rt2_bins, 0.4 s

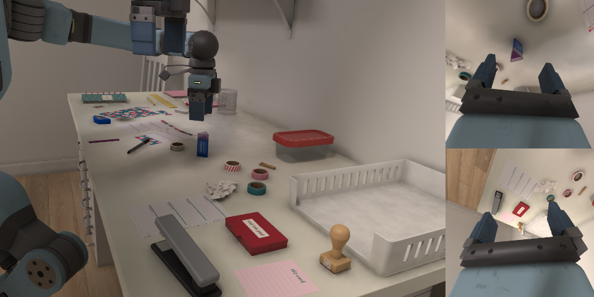R 584 87 304, 0 0 -100, 0 100 0, 94. L 533 397 121, 0 0 -100, -15 99 0, 80. Camera 905 -485 341, -31 90 -32, 94 34 6

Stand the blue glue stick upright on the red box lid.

0 128 128 128 128 128 128 0 132 126 110 127 128 125 78
